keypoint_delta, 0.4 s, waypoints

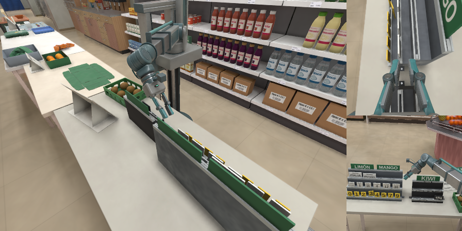R -37 396 493, 43 75 -49, -75 0 -66, 17. Camera 594, -2 64 77, 100 3 0

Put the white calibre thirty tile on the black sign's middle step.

R561527454499501501499501501
